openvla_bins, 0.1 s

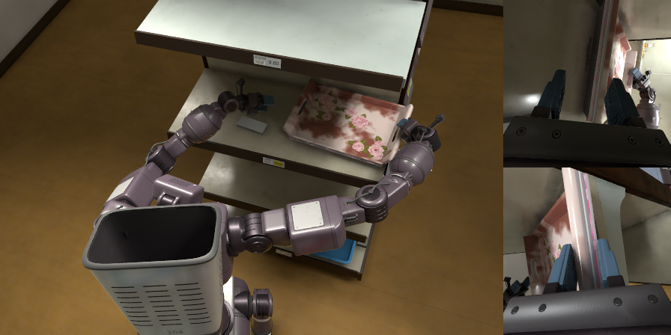R 586 -158 1739, -17 -37 91, 69 62 38, 29. L 63 -258 1842, 88 -3 47, 44 -27 -86, 52. Camera 2459, -11 -56 -82

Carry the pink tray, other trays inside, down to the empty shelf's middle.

117 126 131 128 128 128 1 128 128 128 128 128 128 141
